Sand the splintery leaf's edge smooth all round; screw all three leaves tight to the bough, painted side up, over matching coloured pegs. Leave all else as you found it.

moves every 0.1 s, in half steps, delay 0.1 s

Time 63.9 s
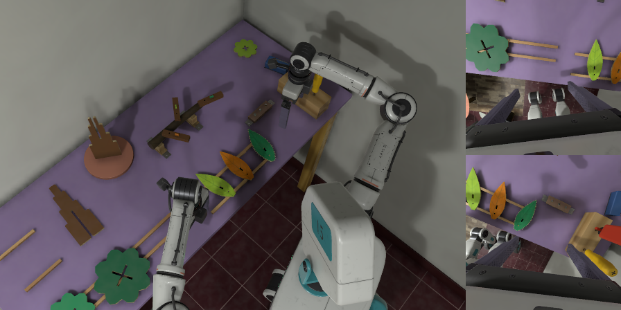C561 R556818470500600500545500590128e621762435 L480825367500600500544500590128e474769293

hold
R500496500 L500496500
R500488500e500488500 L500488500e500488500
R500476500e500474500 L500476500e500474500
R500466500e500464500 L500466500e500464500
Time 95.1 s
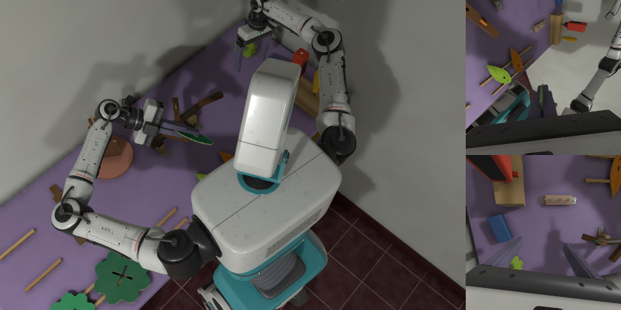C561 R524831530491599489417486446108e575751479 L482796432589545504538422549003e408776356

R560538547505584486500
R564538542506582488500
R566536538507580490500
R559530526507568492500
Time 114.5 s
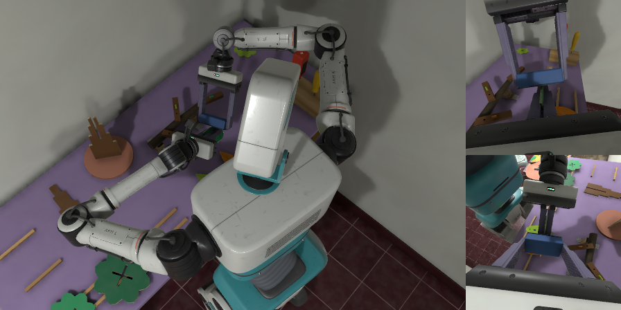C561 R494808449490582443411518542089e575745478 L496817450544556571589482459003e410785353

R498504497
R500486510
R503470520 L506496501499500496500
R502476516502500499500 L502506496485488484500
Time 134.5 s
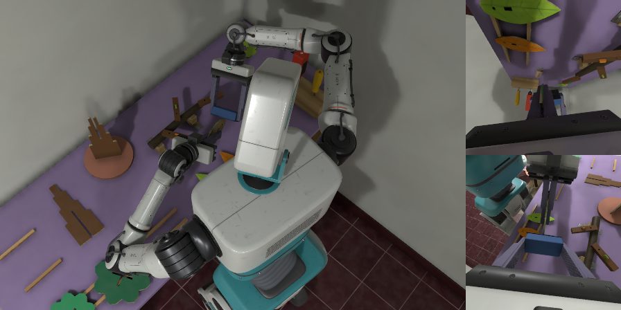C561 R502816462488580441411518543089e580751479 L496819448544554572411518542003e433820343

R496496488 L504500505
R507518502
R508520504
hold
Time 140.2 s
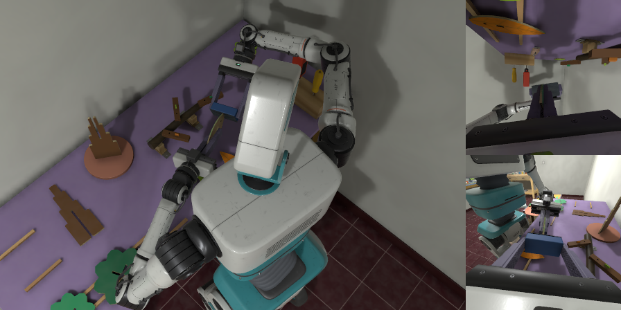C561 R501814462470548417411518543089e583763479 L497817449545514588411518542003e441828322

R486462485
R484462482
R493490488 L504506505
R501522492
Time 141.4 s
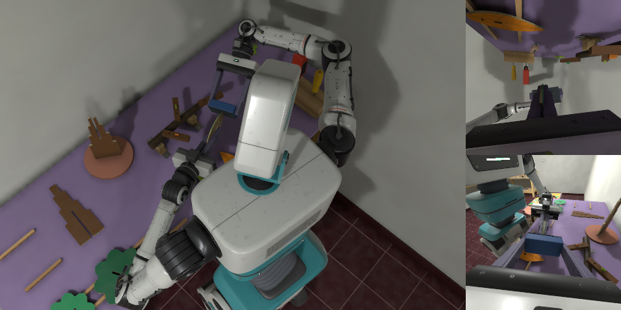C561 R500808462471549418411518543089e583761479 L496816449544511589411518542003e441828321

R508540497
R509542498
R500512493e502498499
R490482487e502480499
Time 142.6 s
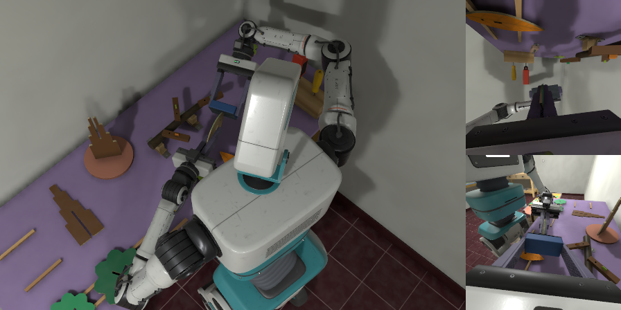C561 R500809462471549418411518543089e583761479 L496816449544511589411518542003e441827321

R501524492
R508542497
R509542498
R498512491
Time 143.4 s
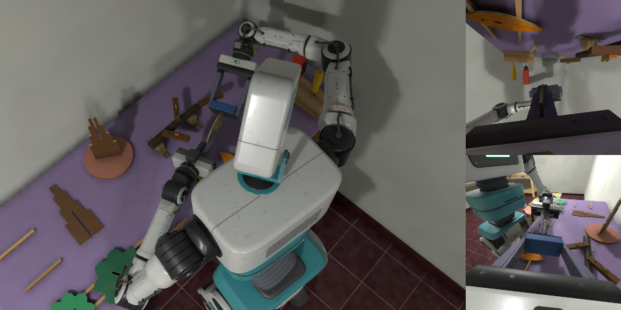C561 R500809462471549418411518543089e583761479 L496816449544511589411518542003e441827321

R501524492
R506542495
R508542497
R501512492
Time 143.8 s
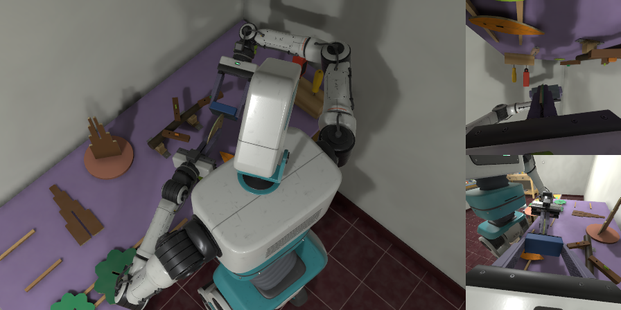C561 R501813462470548417411518543089e583763479 L496817449544514588411518542003e441827321

R492480486
R485462484
R484462482
R493492488
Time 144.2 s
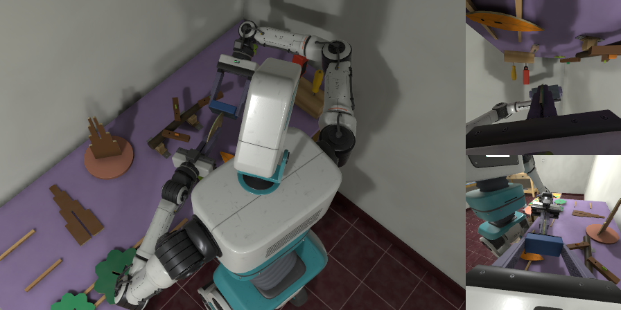C561 R500809462471549418411518543089e583762479 L496816449544511589411518542003e441827321

R501524492
R506540495e502514499
R508542497e497510500
R500512493 Le506502505
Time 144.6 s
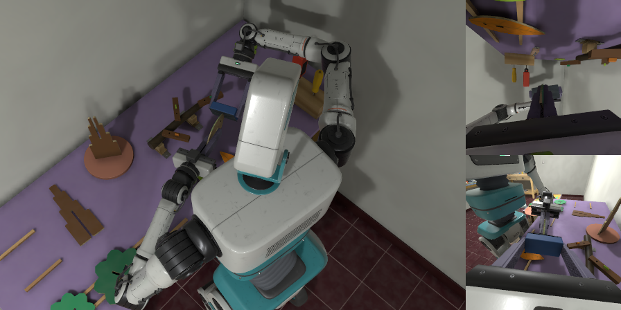C561 R501813462470548417411518543089e583763479 L496817449544514588411518542003e441827321

R490484487
R490482487
hold
hold
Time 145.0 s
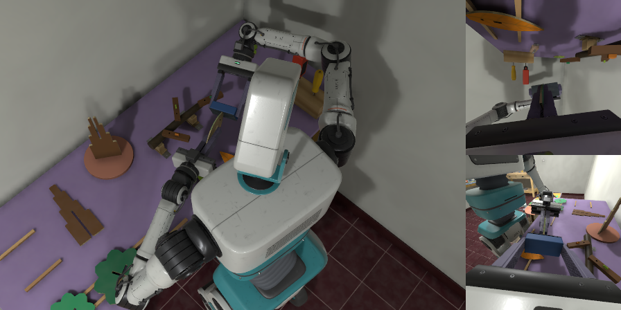C561 R501812462471549418411518543089e583762479 L496815449544511589411518542003e442827321

hold
R502484509
R509472528 L506508505496502505500
R516472535502498503500 L504506502500504517500
R520474520509490508500 L500506497505508534500
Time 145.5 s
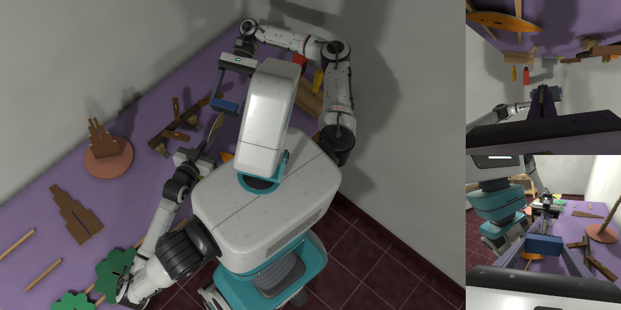C561 R502809465471548418411518542089e582761479 L497816450544513589411517542003e442827322

R520478477525466526500 L499506496507512550500
R518488434541442542500 L499506496508516557500
R516494411549434548500e526468495 L501506494509518558500
R512496403548434551500 L499506496512520559500
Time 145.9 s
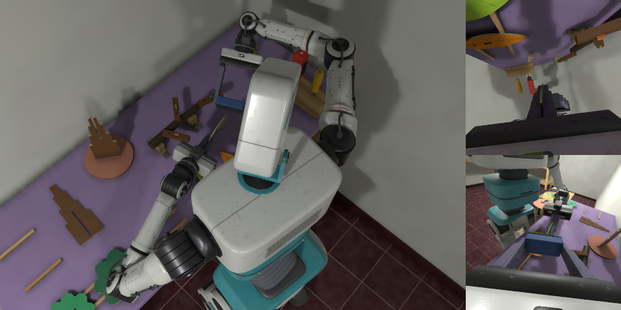C561 R506804460481559421402494520089e585758479 L497817450546524586415484550003e434823327

R511498402547432550500 L500504497512522559500
R508504407545436546500 L500504497509524558500e449446546
R496530415533452538500 L500506497509528556500
R486562425520470523500 L499506496509530556500
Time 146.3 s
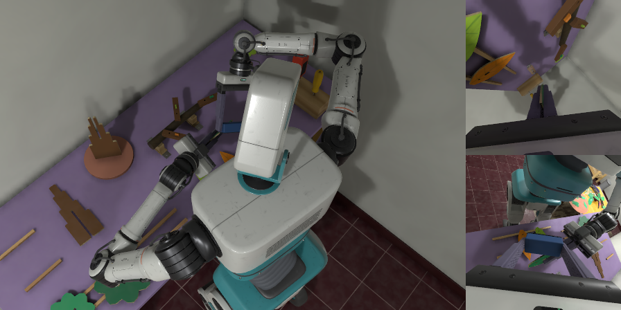C561 R508804439490580441416462462089e590752477 L497818449545537581441445559003e424813336

R478594437508486511500 L498504497511530554500
R472608446 L498504497508530551500
R475596456 L499504498507528542500
R482572469 L499502498506522531500
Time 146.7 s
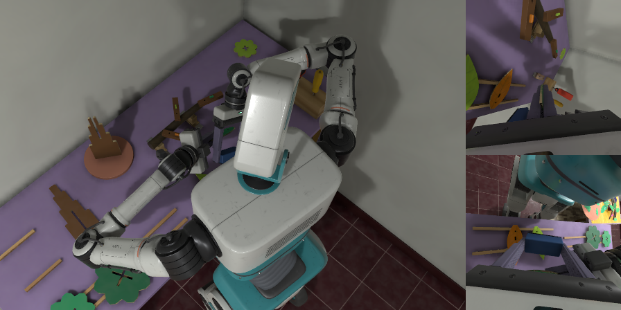C561 R504823424489584448427457446089e583758479 L496819448545550574483424562003e416801345

R490538483 L499500498504512515500
R496512495 L502500499501504504500
hold
hold
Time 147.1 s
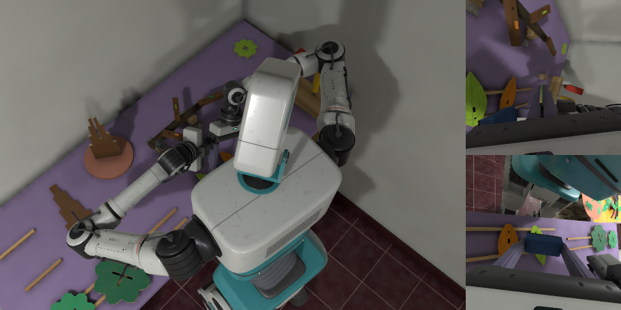C561 R501833420489584448427457447089e579763479 L496819448545555570501421561003e413796349

hold
hold
hold
L502498499
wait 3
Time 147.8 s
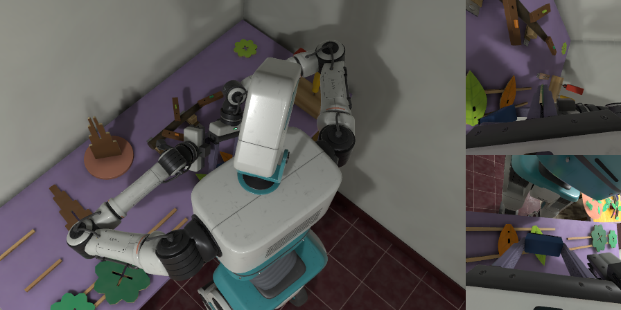C561 R501833420489584448427457447089e579763479 L497819448545555570501421561003e414796349

R508468514500500500507e513478500 L500502500492490489507
R516434531 L500502500482480476500
R522410543 L500500500476472468500
R526396551 L500502500471468462500
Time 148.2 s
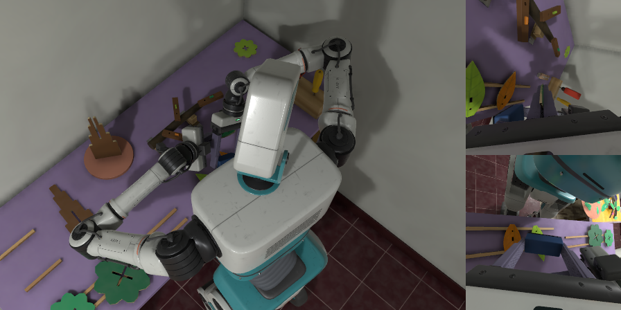C561 R503823425488584448427457447089e582759479 L497819448544556570485428567003e414798349

R525392554 L500502500470466460500
R521402554499504496500 L500502500470466460500
R509442558497526480500 L502502499470466460500e517520500
R495486564494552465500 L500502500471464462500
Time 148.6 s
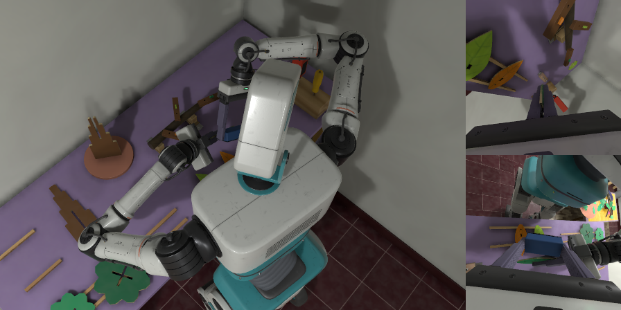C561 R508801437488585448424459450089e590751477 L497820448544559568448455573003e418804349

R484518565494568455500 L498502501471464462500
R479534566496576451500 L500504500470464460500
R478538567496578451500e465488504 L500502500471464462500
R478538564496574451500e462490503 L500502500472464463500
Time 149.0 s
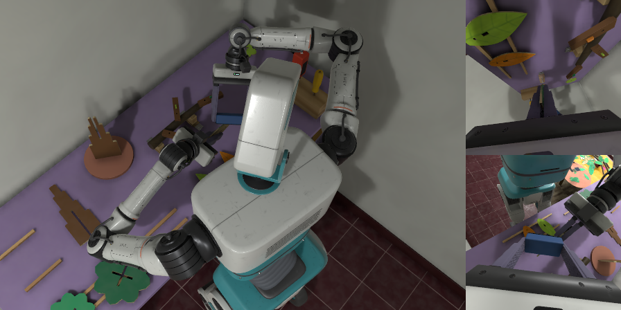C561 R505805451491585449400490500089e586748478 L497820448544561566421491560003e423809349

R482532553497562460500e462494503 L500502500474470469500
R486524538498546471500 L500502500482478479500
R493510520499526486500 L502500499492488489500
R499504506
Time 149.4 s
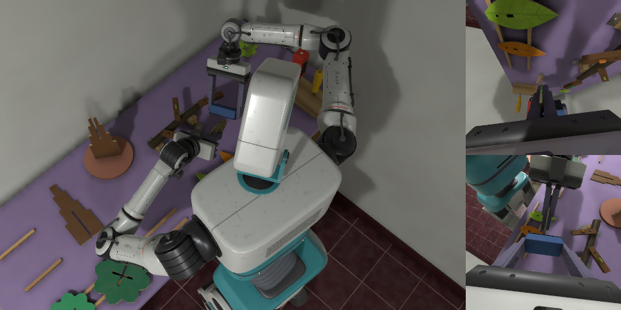C561 R501812462493586449411517541089e579747478 L497821448543563565411517542003e427813350

hold
hold
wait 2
R497508490500500500490
R497516482
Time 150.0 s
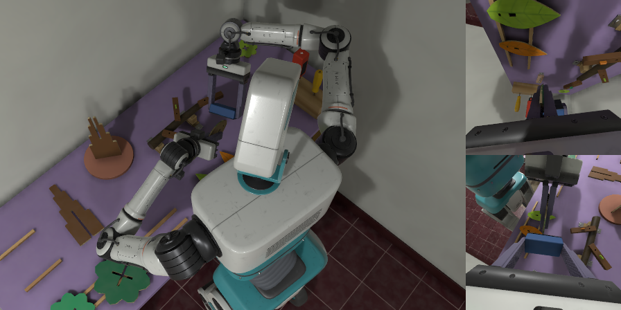C561 R501812462493586450411518542089e578747478 L497821448543562565411518542003e428813350

R498514487
hold
hold
hold
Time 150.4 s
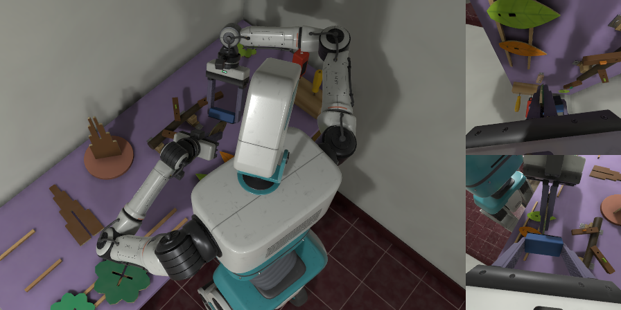C561 R501814460493586450411518542089e578748478 L497821448543562565411518542003e428813350

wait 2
R499508496491502504500 L500494503509498496500
R500516493483502508500 L499488506518496491500
R501518494479504508500 L500480507522496489500
R501518492477504510500 L500474510524496489500
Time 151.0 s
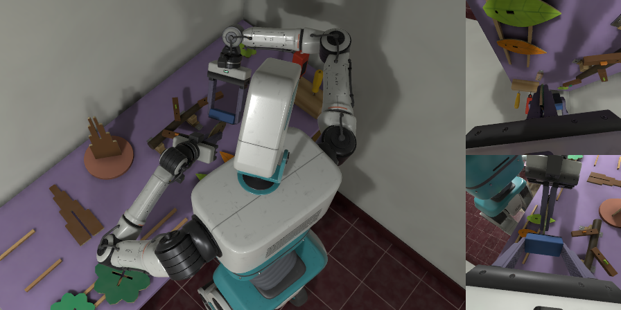C561 R501816459489581443411518542089e579750479 L497821447544557570411518542003e428815346

R501518492478504511500 L501474512526496488500
R500520490478504511500 L501472512528496487500
R499520488479504508500 L501470512529494488500
R499520488479504508500 L503472510529494488500
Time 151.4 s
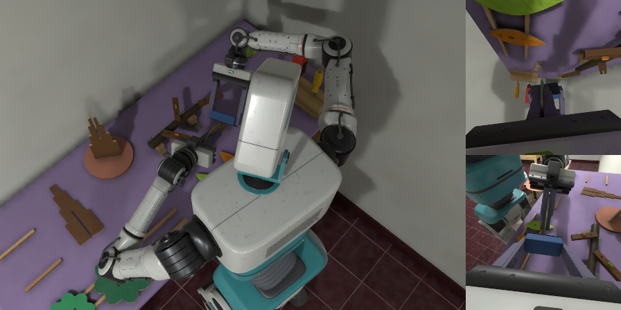C561 R501819459481570431411518542089e582757479 L496817449546542579411518542003e430819338

R499518486477504510500 L502468513529496488500
R500520483480504510500 L504462515530496487500
R498512487488502507500 L503478510520496490500
R500504493
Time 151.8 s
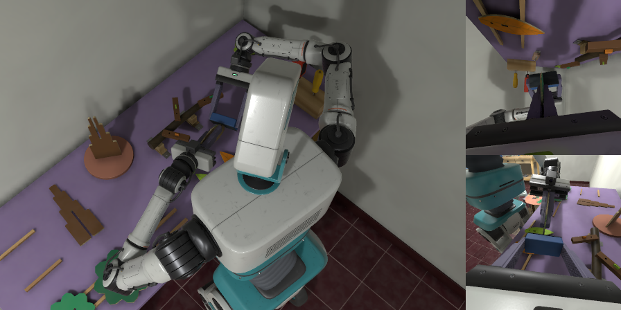C561 R501822458474558423411518543089e584763479 L496814450545527585411518542003e433822331

R504498509 L503488508
R511492524 L503490508508500497500
R507492520
R503496508
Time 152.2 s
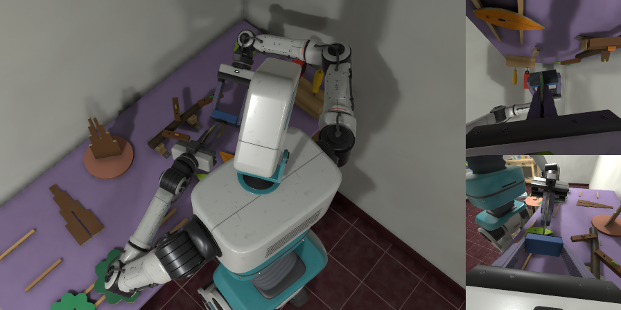C561 R502820461474557422411518542089e584764479 L497813451545523586411518542003e434823329

hold
R500500500
R502500499500498503500 L500500500500500503490
R505496494506484515500 L500500500502504513500
R512490489514466532500 L501502502506508525500
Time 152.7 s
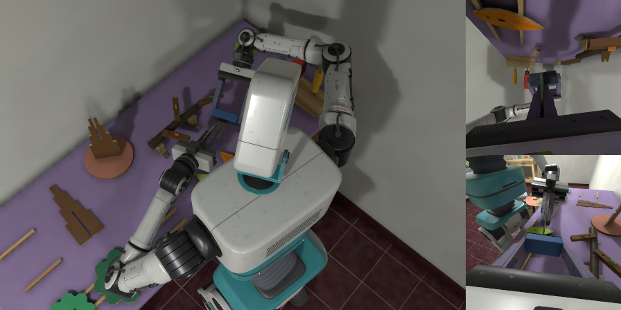C561 R503820461474557422411517541089e584764479 L496813451545523586411517542003e434823329

R516486485520452547500 L501504502508510534500
R520486483525442556500 L500504500510514540500e464468525
R521484482526436561500 L500502500511516542500
R520484480526436561500e516488498 L500504500510516543500
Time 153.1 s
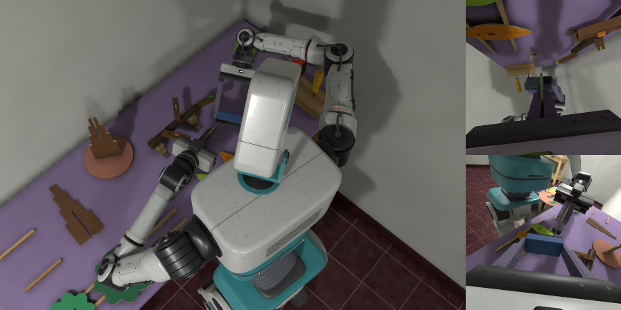C561 R506818458482561423402481508089e585764478 L497813451545529584413492549003e429818334

R520486480526436561500 L503504500510518543500
R520486480526436561500 L501502502512518543500
R518486481523436558500 L499502506514518542500
R517488482522438556500 L501504502512520539500
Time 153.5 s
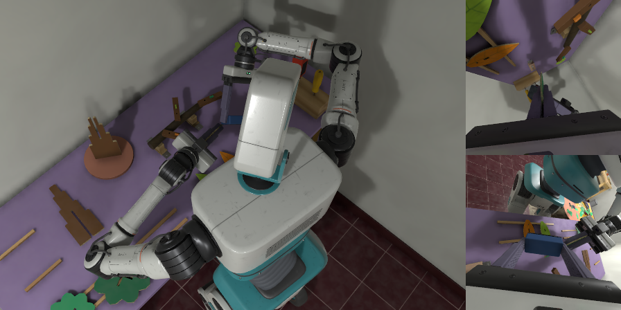C561 R511814454487570430430443456089e590762478 L497814451545538581429461558003e422811340

R514488482523440558500 L500504500510522540500
R510496477523442558500 L500504500510522540500e473450530
R497522462516458541500 L503504500510524540500
R479554446508478521500 L501504502510524540500
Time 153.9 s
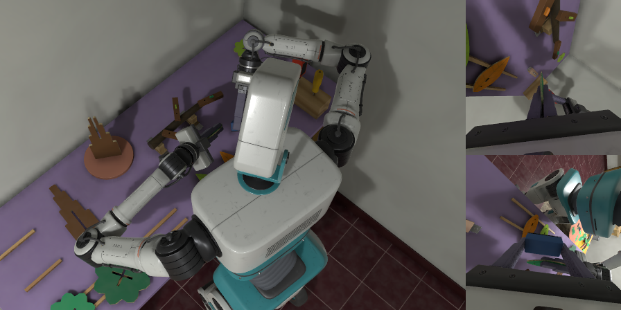C561 R514812450486577438487436424089e596763476 L497815451545545577455437563003e416802346

R464578435 L500504500510524537500
R461586432500498503500 L500502500509524536500
R468572441 L500502500508520531500
R476552458e472516503 L502502499507516522500
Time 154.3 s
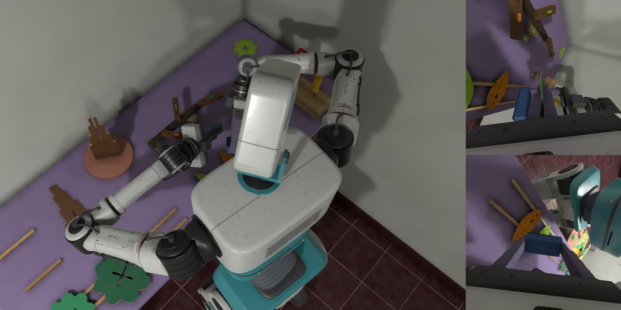C561 R507828436485578439502438421089e592769477 L497816451545552573488423563003e412792352

R487528480e487504502 L502500499503510510500
R496508495e497504500 L500500500500502503500
hold
L500500500500500500500
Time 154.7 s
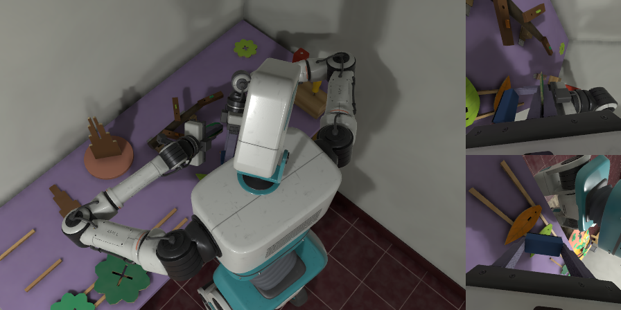C561 R504835430485578439502438421089e588772477 L497816451545555571501421561003e412788354

R500500500
hold
R502494503502500499507 L500498500499498498507
R511472522 L500498500497492490500
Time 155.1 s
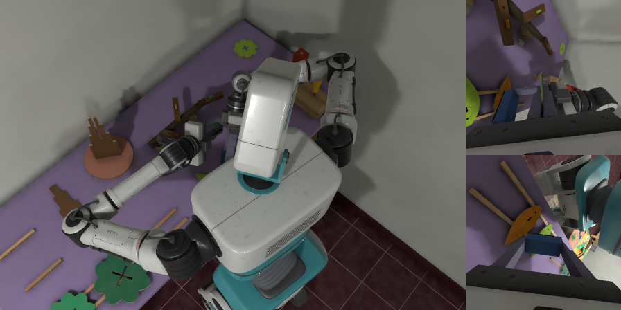C561 R504835430485578439502438421089e588772477 L497816451545555571501421561003e412788354

R520446543 L500500500493486480500
R531420562 L500500500488480471500
R538406574 L501500502486476465500
R538404577 L501500502488474464500
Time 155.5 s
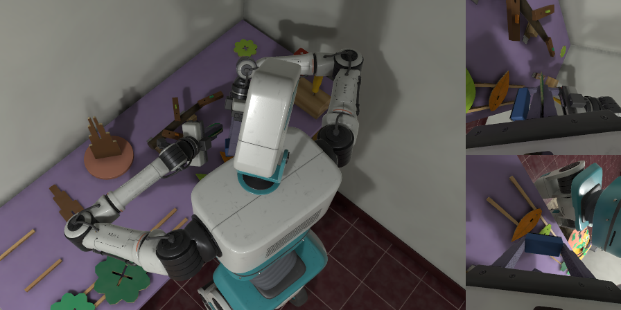C561 R508824439485578440501439421089e593767476 L497816451545553572484426565003e413792352

R532416569496504495500 L500500500488476464500
R514452549490528473500 L500500500487476462500
R497488530483556450500e480484507 L500500500487476462500
R485510516478566441500e472488509 L500500500487478462500
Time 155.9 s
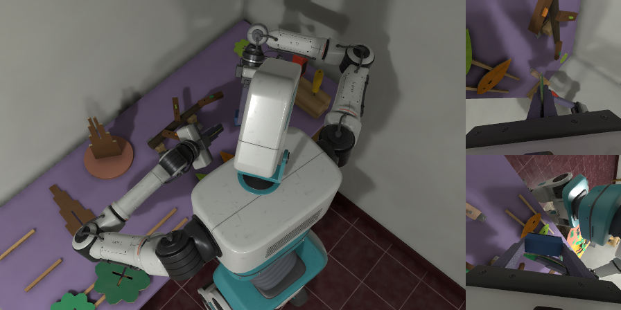C561 R515807454485577438488436424089e597761476 L498816451545548575452442566003e417801347

R481518512480566443500 L500500500486478461500
R478522511480566440500 L501500502486478461500
R477522510479570438500 L501500502487480462500
R476522511478572437500 L500500500487480462500
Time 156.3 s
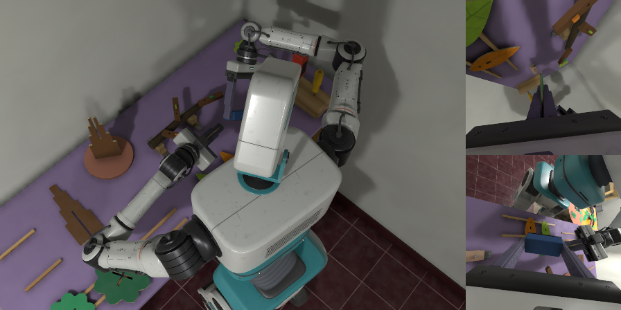C561 R511810457487573433428446456089e590760478 L498816451546542578427468560003e422810343

R477522512478572437500 L500500500487480460500e524530479
R477524512478572437500 L500500500487480460500
R477522512479570438500 L500500500487482462500
R480518510483556450500e485492504 L500498500489486468500
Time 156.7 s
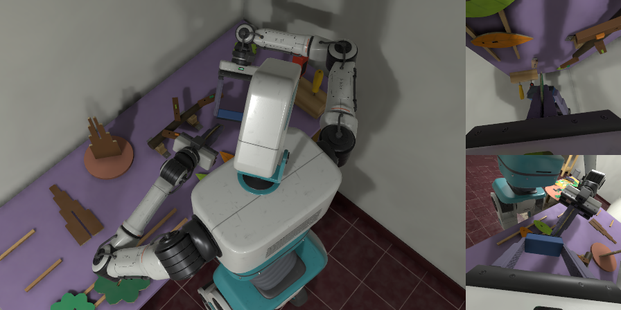C561 R505815459482568428402487512089e586760478 L497816451546537581413498550003e427817338

R486512508489540466500 L500500500492490476500
R494506505494520482500 L500502500495494486500
R500502500498506494500
hold
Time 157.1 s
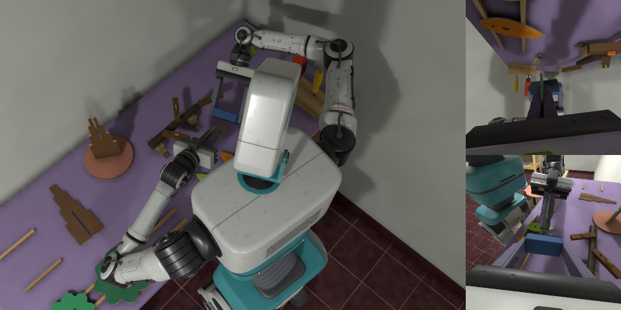C561 R502818461478566428411517542089e584759479 L498816451546534582411518542003e432821335

hold
R494506489500500500490
R492510479
R495508484
